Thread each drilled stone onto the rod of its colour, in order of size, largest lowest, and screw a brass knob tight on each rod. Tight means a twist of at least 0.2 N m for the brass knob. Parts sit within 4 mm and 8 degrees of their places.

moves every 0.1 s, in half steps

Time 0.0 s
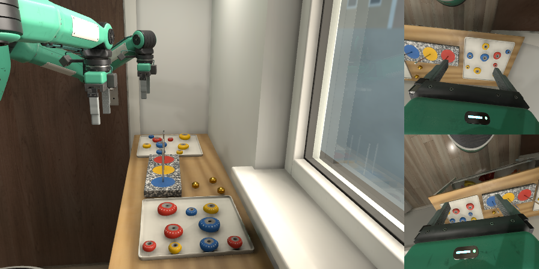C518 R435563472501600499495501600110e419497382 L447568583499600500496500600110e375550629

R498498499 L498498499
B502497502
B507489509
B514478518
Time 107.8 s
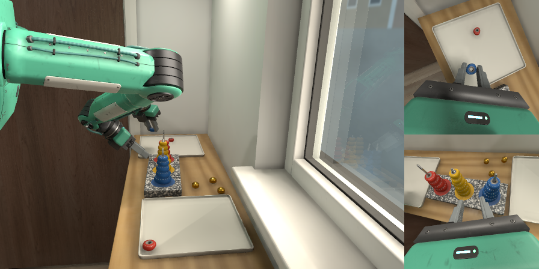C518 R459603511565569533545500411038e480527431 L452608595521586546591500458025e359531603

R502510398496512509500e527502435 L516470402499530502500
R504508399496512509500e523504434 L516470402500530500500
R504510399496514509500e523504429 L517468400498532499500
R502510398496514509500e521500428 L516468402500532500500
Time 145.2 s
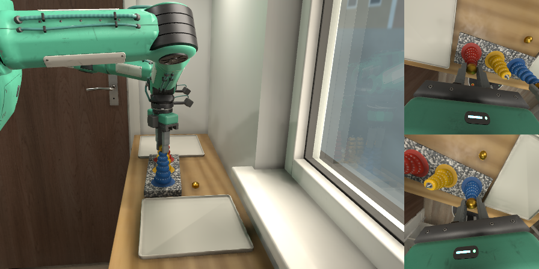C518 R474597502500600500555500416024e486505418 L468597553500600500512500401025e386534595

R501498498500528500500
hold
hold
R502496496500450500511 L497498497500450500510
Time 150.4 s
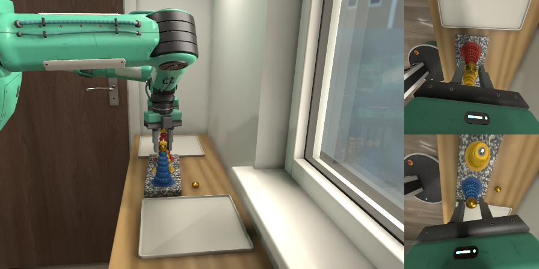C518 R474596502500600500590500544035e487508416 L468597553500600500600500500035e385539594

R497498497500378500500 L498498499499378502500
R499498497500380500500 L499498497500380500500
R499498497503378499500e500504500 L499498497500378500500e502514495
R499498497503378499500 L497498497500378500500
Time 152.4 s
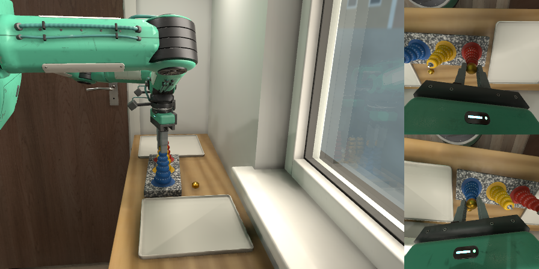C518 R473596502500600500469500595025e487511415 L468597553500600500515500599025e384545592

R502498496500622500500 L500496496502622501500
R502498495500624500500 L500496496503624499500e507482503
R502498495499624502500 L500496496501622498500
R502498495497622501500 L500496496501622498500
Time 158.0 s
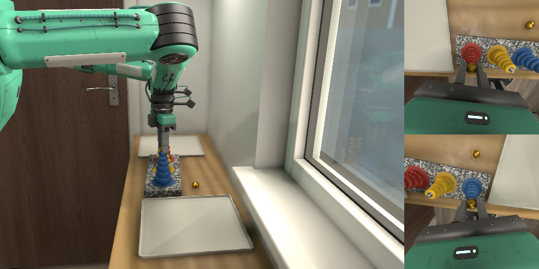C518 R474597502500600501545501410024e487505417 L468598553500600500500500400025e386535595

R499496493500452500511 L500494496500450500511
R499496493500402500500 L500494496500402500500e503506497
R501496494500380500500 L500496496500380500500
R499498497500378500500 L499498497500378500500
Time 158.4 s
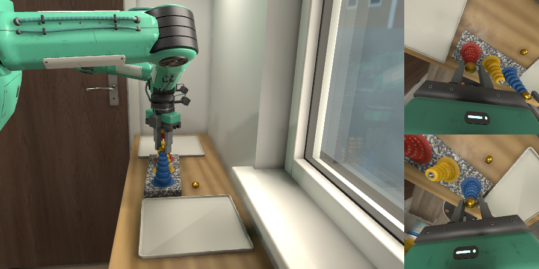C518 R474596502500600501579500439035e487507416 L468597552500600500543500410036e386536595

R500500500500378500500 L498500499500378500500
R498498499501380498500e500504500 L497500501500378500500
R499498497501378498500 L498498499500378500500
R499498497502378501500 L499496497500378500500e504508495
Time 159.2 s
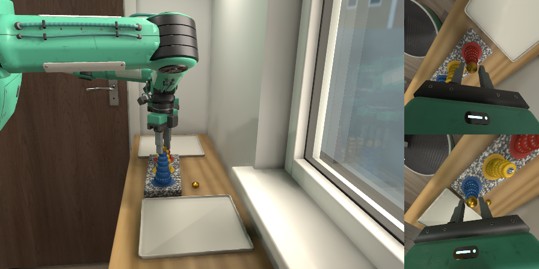C518 R474596502500600500533500595035e487510415 L468597553500600500571500570036e385542593

R498498499502380501500e499504502 L499498497500378500500e502514495
R499498497503378499500 L497498497500378500500
R499498497501378498500 L499496497498380499500
R497498497501378498500 L499498497498380499500
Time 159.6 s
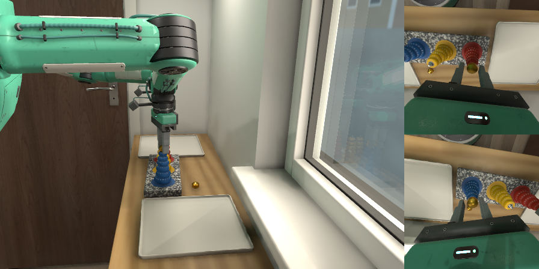C518 R474596502500600500448500585035e487510415 L468597553500600500491500600036e384545592

R497498497500378500500 L499500497499378502500e501518492
R499498497500386500500 L499498497499386502500
R499498497500430500500 L499496497500428500500
R499500497500482500482 L496498498500482500481
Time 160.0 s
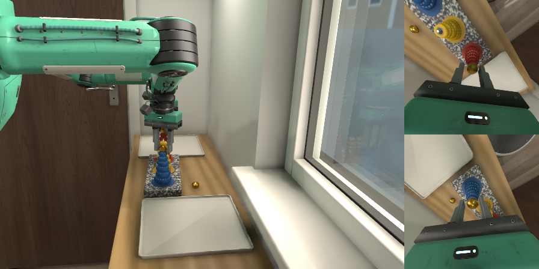C518 R474596502500600500404500527035e487512415 L468597553500600500425500567036e384549591

R499498497500546500500 L499498497501546498500
R498498499500592500500 L499498497501594498500
R503498497500616500500e499492502 L500498496500616500500
R503498497500622500500 L500498496502620501500e509478504
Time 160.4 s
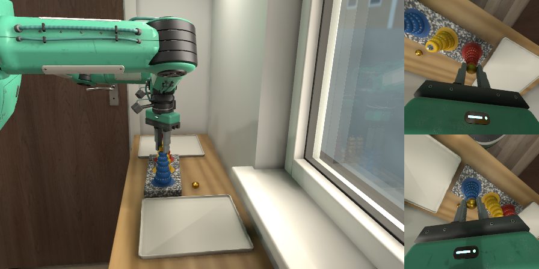C518 R474597502499600500430499572024e487511415 L468597553500600500470500595025e384547592

R503498497498626499500 L500498496501624498500
R504496495498624499490 L500498496500624500500
R504496495498624499500 L500496496500622500500
R504496495500624500500 L500496496501622498500
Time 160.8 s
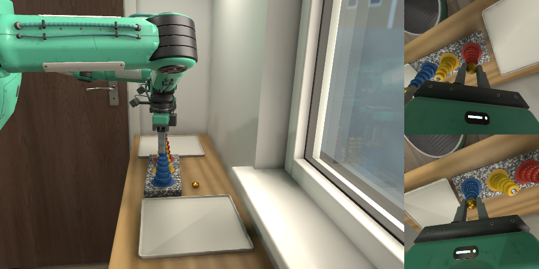C518 R474597502500600500501500600024e487510416 L468597553500600500546500589025e385543593

R505496494500624500500 L501496494501622498500e507482503
R505496494498624499500 L501496494501622498500
R505496494497624501500e498490504 L501496494501622498500
R503496493497626501500 L500496496501622498500
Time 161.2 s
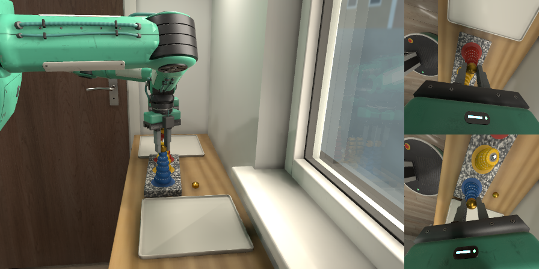C518 R474597502500600501585500553024e487509416 L468597553500600500600500509025e385539594

R503496493497624501500 L500496496501622498490
R503496493497624501500 L500496496501622498500
R503496493497624501500 L501496494501622498500e505482502
R503496493497624501500 L501496494501622498500
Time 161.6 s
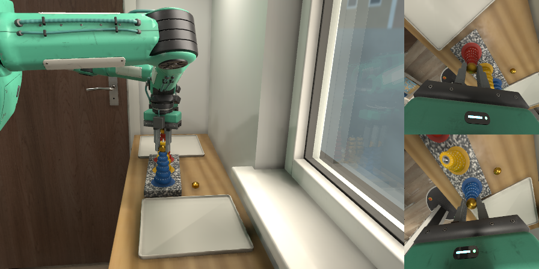C518 R474597502500600500594500467024e487507416 L468597553500600500569500428025e386536595

R503496493499624502500 L500496496501622498500
R501496492500616500500e498490504 L500496496500614500500
R501496494500574500500e498492504 L500496496500572500500
R501496494500520500511 L500496496501518498511
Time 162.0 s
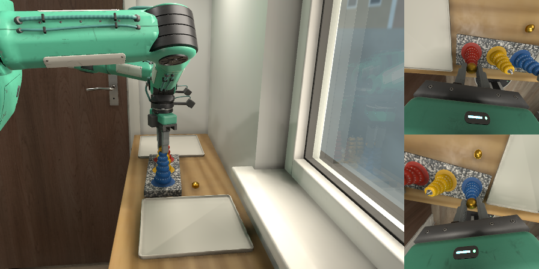C518 R474597502500600501547501412024e487506417 L468597553499600500502500400025e386534595

R501496494500462500500 L500496496501460498500
R501496494500420500500 L499496497500418500500
R499498497500398500500 L499498497500398500500
R498498499501394498500 L498500499500392500500e502510496
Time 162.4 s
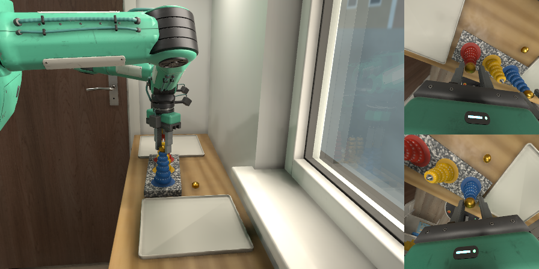C518 R474596501499600500582500443035e487507416 L468597552500600500548500412036e386536594

R498498499501392498500 L498498499498392499500
R499498497501392498500 L498498499500392500500
R499500497502392501500e500504500 L499498497500392500500
R500498496502392501500 L499498497500392500500e504510495
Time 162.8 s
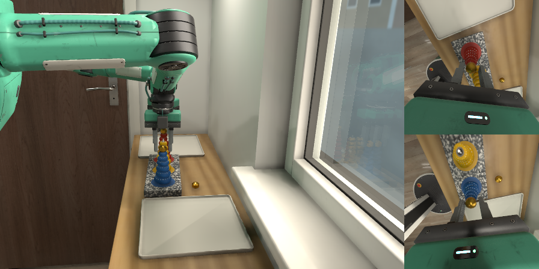C518 R474597502500600500598500518035e487508416 L468597553500600500596500472036e385539594

R499498497501392498500 L499498497500392500500
R499498497501392498500 L499498497500392500500
R497498497500392500500 L497498497498392499500
R499498497500394500500 L499496497498392499500e502510496
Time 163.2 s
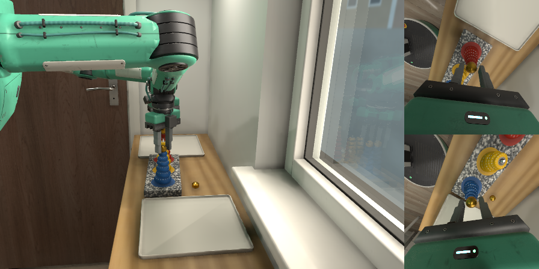C518 R474596502500600500564500577035e487509416 L468597553500600500592500540036e385541594

R499498497502392501500 L499498497499392502500
R499498497502392501500 L499496497499392502500
R499498497501392498500 L499498497500392500500
R498498499501400498500 L499498497500400500500
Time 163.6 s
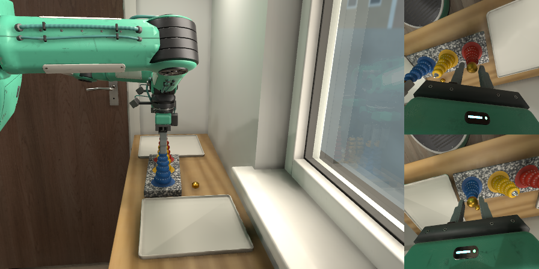C518 R475596502500600500481500598035e487511415 L468597553500600500526500596036e385544593

R496498498500436500500 L499498497500436500500
R499500497500476500500 L498498499500476500500
hold
R499498497 L497498497
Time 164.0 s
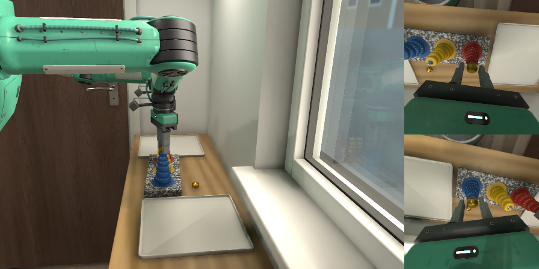C518 R474597502500600500454500589035e487511415 L468597553500600500498500600036e384545592

hold
hold
hold
R497496497
hold
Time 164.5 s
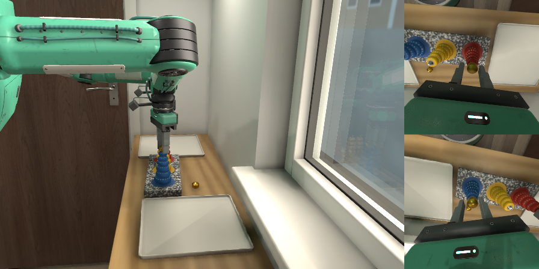C518 R474596502500600500454500589035e487511415 L468597553500600500498500600036e384545592

hold
hold
R499498497500546500482e499494502 L499498497500548500482
R499498497500594500500 L499498497500594500500
R498498499500614500500 L499496497501614498500e507480503
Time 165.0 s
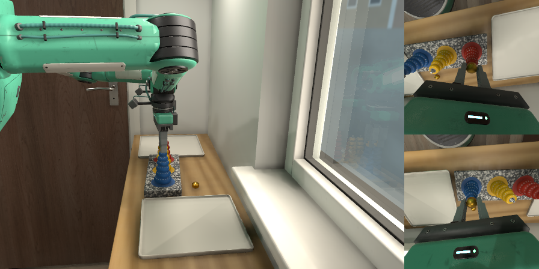C518 R474596502500600500475500597025e487510415 L468597553500600500521500598026e385544593

R500498496500616500500 L497496497501616498500
R500498496499616502500 L497496497503616499500
R500498496499618502500e499494502 L497496497503616499500
R500498496500618500490 L499496497502618501490
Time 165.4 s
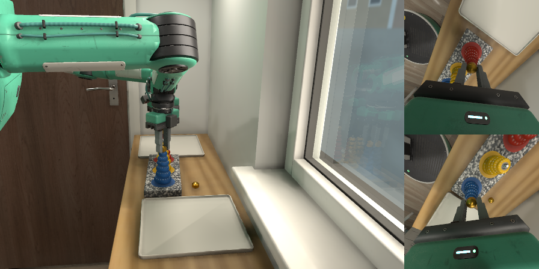C518 R474596502499600500556500583025e487509415 L468597553500600500587500549025e385541594

R500498496498614499500 L499496497500616500500
R501498498497604501500 L499496497501604498500
R501498498499590502500 L499496497501590498500
R501498498500572500500 L501496498501572498500e505484502
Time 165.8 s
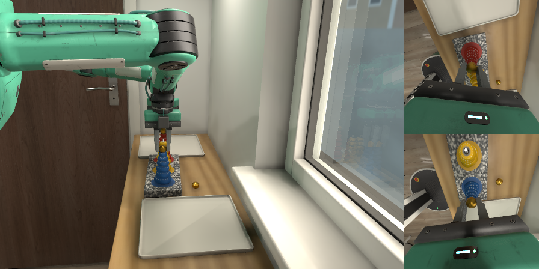C518 R474596502500600500598500518024e487508416 L468597553500600500596500473025e385539594

R502498496500556500500 L501496498500556500500
R502498496500538500500 L501496498500540500500
R502498496500524500500 L500496496501526498500
R502498496500514500500 L500496496501516498500
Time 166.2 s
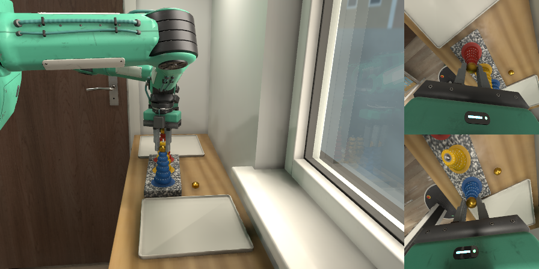C518 R474596502500600500598500481024e487508416 L468597553500600500579500439025e386536595

R502498496500510500500 L500496496500510500500
hold
hold
R502498496500534500511e498492504 L500496496501536498500
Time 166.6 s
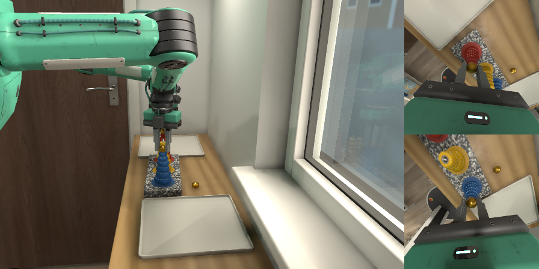C518 R474596502500600500597500476024e487508416 L468597553500600500577500436025e386536595

R500498496500566500500 L500496496501566498500
R500498496500560500500 L500496496500560500500
R498498495500536500500 L500496496500538500500
R500498496500520500500 L502496495500522500500
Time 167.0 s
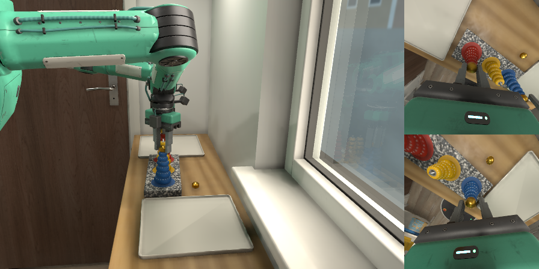C518 R474596501500600500581500442035e487506416 L468597553499600500548500412024e386535595

R499498497500512500500 L502496495501514498500
hold
hold
L501496494498502499500
hold
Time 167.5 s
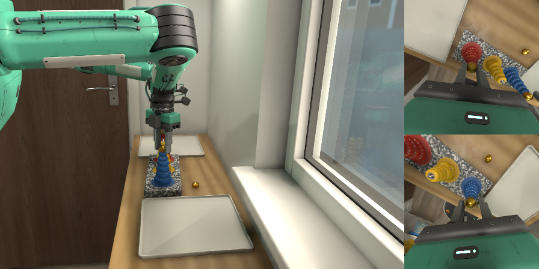C518 R474596501500600500578500437035e487506416 L468597553500600500543501410024e386535595

hold
R497498497500504500500
R499498497500500500500
R499498497500458500500
R499498497501412498500
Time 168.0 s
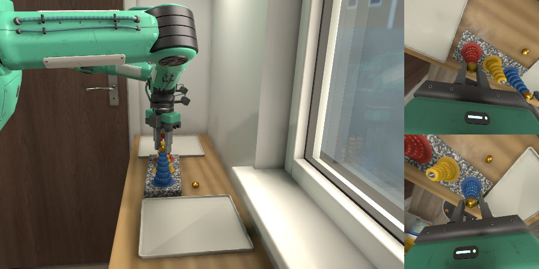C518 R474596502500600500584500446035e487506416 L468597553500600500543501410024e386535595

R499498497503390499500
R499498497502390501500
R499498497500392500500
R497498497501392498500e500504500
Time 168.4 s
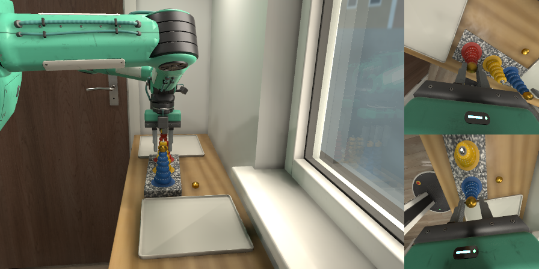C518 R474596502500600500598500522035e487508416 L468597553500600500543501410024e386535595

R497498497503390499500
R500498496502392501500
R500500496500392500500
R499498497501392498500
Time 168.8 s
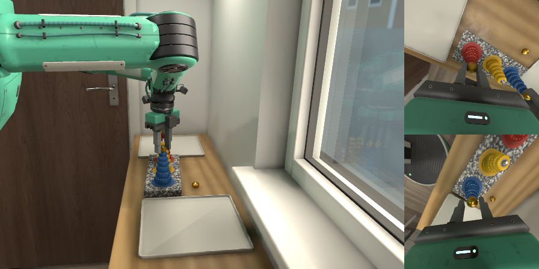C518 R474596501500600500552500585035e487509415 L468597553500600500542501409024e386535595

R498498499501392498500
R499498497500392500500e499502502
R499498497500392500500
R499498497502392501500
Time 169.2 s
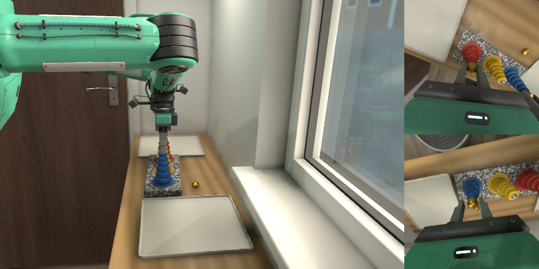C518 R474596501500600500486500599035e487510415 L468597553500600500542500409024e386535595

R497498497502392501500
R500498496501392498500
R499498497501392498500
R499498497501398498500
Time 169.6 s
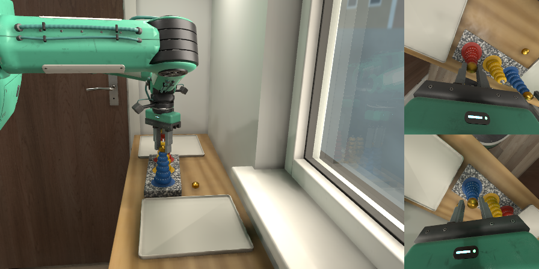C518 R474596501500600500414500551035e488511414 L468597553500600500542500409024e386535595

R499498497500436500500
R499498497500486500481e500500504
R499498497500546500500
R502498496500594500500
